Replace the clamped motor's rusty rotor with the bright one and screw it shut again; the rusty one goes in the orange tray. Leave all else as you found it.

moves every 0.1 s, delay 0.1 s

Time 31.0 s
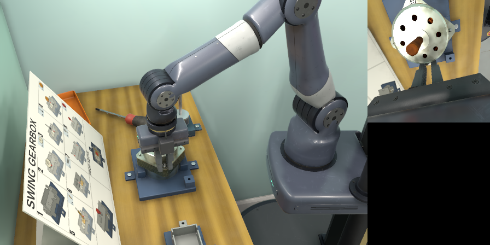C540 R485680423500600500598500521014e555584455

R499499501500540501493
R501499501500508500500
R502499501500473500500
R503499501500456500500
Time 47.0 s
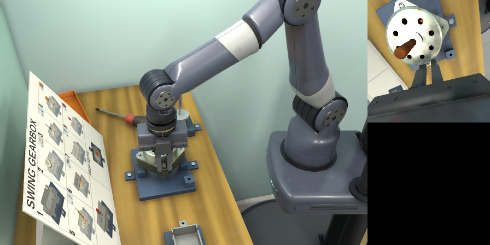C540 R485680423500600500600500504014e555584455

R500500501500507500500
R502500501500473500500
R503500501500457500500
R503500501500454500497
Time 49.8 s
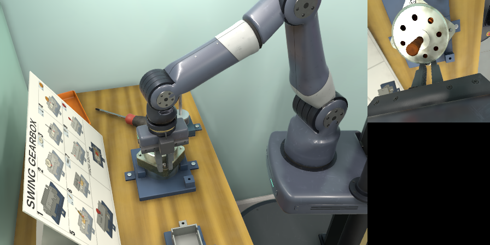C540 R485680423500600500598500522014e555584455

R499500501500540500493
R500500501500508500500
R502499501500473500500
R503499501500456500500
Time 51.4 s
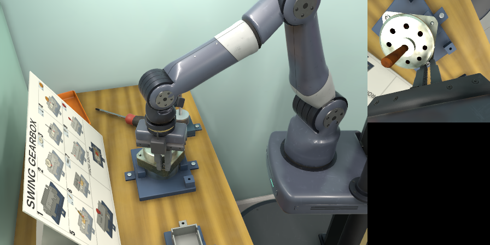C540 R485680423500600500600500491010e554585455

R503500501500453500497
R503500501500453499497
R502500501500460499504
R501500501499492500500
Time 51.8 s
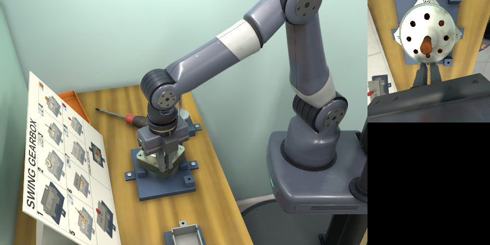C540 R486680423500600501583500556010e555584455

R499499500500527500500
R498499500500544500500
R498499500500546501500
R499499501500547501500
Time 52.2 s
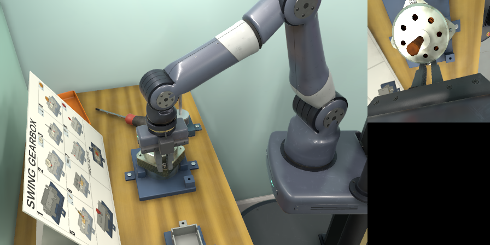C540 R485680423500600500598500521014e555584455

R499499501500540500493
R500500501500508500500
R502500501500473500500
R503500501500456500500
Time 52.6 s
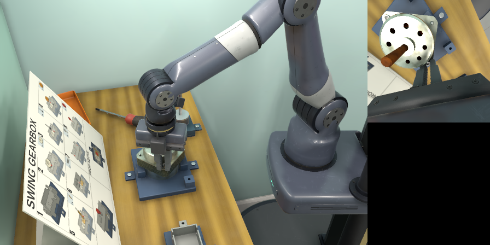C540 R485680423500600500600500491010e554585455

R503500501500454500497
R503500502500453499497
R502500502500459499504
R501500501500491500500
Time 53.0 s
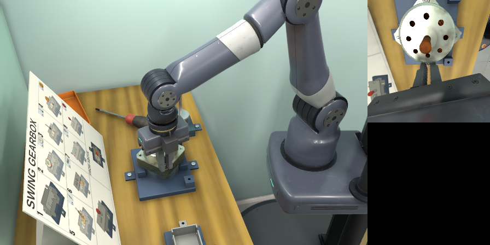C540 R486680423500600500583500555010e555584455

R499500500500526500500
R498499500500543500500
R498499500500547501500
R499500501500547501500
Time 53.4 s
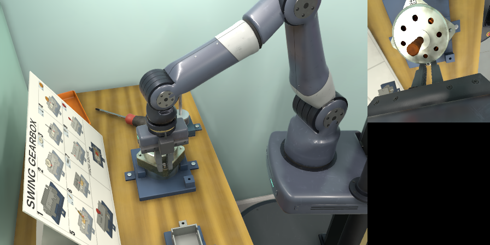C540 R485680423500600500598500521014e555584455

R499500501500540500493
R500499501500508500500
R502499500500473500500
R503499501499456500500
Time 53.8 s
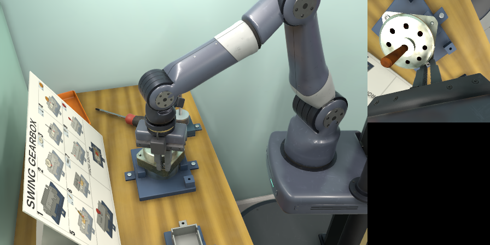C540 R485680423500600500600500491010e554585455

R503499501499453500500
R503499501500453500497
R502499501500460500504
R501499501500492500500
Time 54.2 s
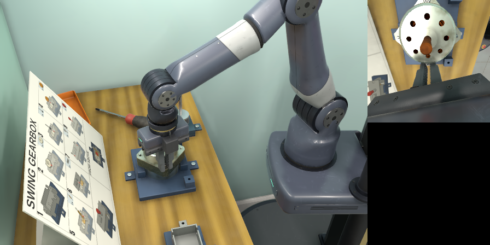C540 R486680423500600500583500556013e555584455

R499499501500527500500
R498500500500543500500
R498500500500547500500
R499499500500547500500
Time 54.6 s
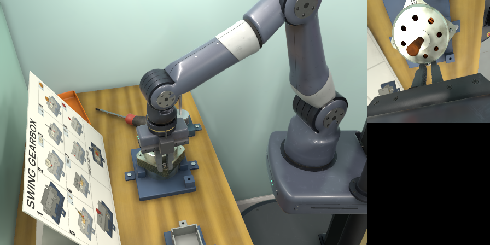C540 R485680423500600500598500522014e555584455

R499499501500540500493
R501500501500508500500
R502500501500474500500
R503500501500456500500
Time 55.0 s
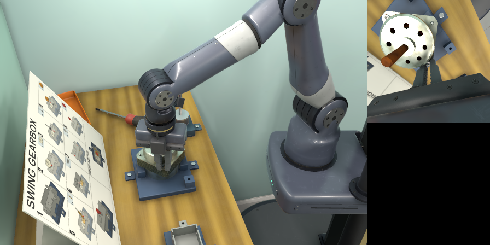C540 R485680423500600500600500491010e554585455

R503500501500453500500
R503500502500454500497
R502500502500460500504
R501500501500492500500
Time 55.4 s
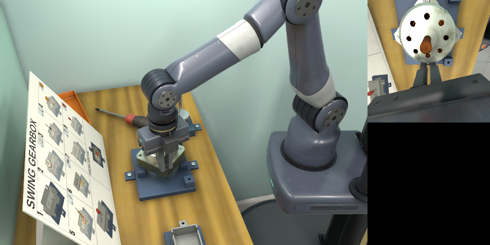C540 R486680423500600500583500556010e555584455

R499499500500527500500
R498499500500543500500
R498499500500547500500
R499500500500547501500
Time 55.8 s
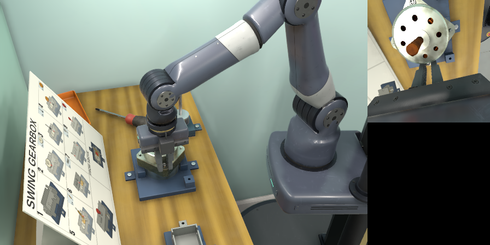C540 R485680423500600501598500521014e555584455

R499500501500539501493
R500499501500507500500
R502499501500473499500
R503499501499457500500
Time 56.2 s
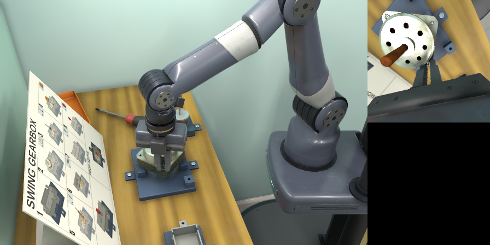C540 R485680423500600501600500491010e554585455

R503499501499453500497
R503499502500454500497
R502499502500457499497
R501499502500473499497
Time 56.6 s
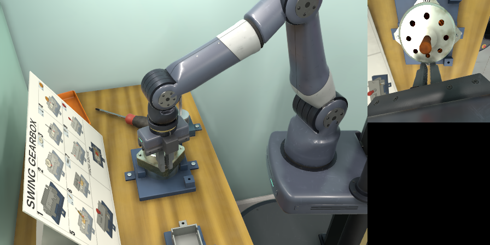C540 R486680423500600500583500556010e555584455

R500499501500490500500
hold
R500499501500500500497
R500499501500501500497
hold
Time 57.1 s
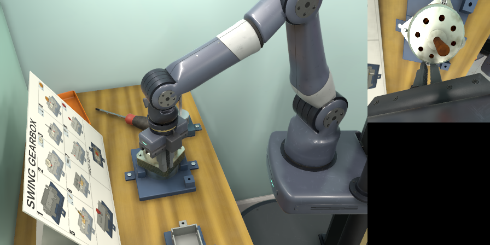C540 R486680423500600500572500569010e555584455

hold
R499499500500519501504
R499499500500539501500
R498499500500546500500
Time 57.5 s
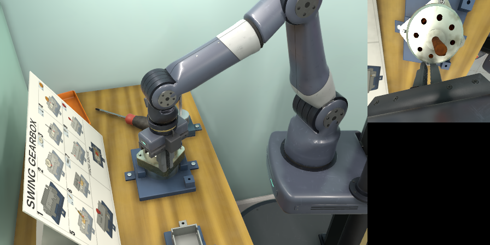C540 R486680423500600500580500561010e555584455

R498500500500546500500
R499500500501547500500
R500500501501540500493
R501500501500508500500
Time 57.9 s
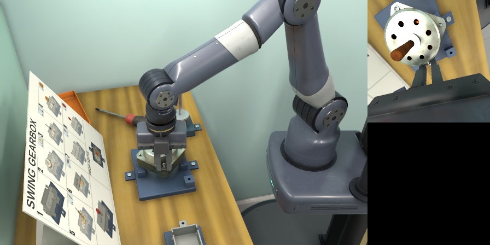C540 R485680423500600500600500495014e554585455

R502500501499473500500
R503499501499456500500
R503500501500453500500
R503500502500453500497
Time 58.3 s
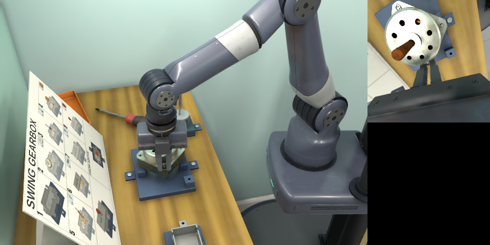C540 R485680423500600500599500516010e555584455

R502499502500456500495
R502498502500474499500
R501497501500490500500
R501497501500498500500
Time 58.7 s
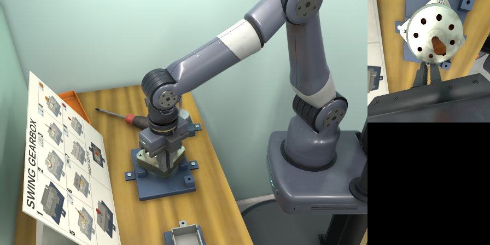C540 R486680423500600500574500567009e555584455

hold
hold
hold
hold
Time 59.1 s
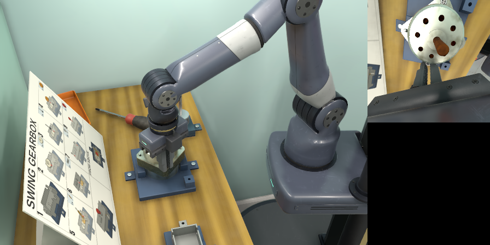C540 R486680423500600500572500569009e556584455

R500498501
R500499501500503500510
R499500500500519500504
R499500500500537500500
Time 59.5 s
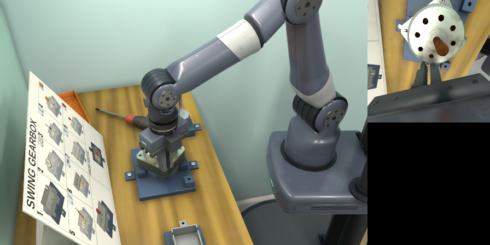C540 R486680423500600500574500568012e555584455

R499500500500545500500
R499500500500547501500
R499500501500547501500
R499500501500540500493
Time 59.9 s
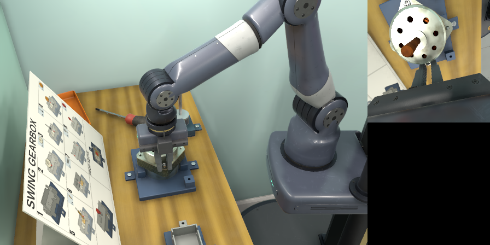C540 R485680423500600500599500513013e555584455

R500499501500508500500
R502499501500474500500
R503499501500456500500
R503500501500454500497
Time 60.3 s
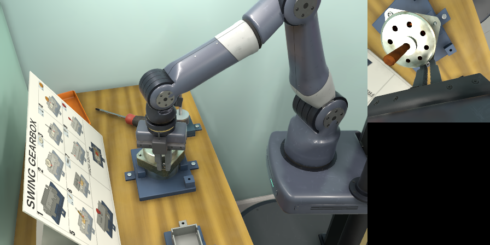C540 R485680423500600500600500499010e555584455

R503500501500454499497
R502500501500459499510
R501500501500493500504
R499500500500527500500
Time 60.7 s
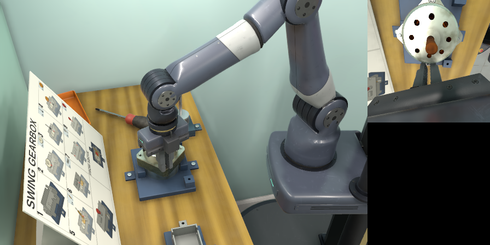C540 R486680423500600500579500561011e555584455

R498499500500543500500
R498499500500547500500
R499499501500546501500
R499499501500540501493
